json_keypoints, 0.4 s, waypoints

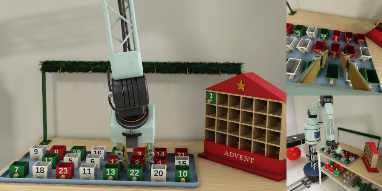R 724 -33 39, 2 67 -74, 100 -2 0, 54. Base. Camera 796 -1362 448, -4 99 -15, 100 4 1
{"arm": {"points": [721.9, -113.8, 128.0, 686.7, -32.6, 38.8, 760.8, -34.3, 38.8]}, "base": [0.0, 0.0, 0.000]}

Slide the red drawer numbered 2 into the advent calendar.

{"arm": {"points": [721.7, -113.8, 127.9, 706.7, -33.3, 38.6, 740.9, -34.1, 38.7]}, "base": [0.0, -0.2, 0.000]}
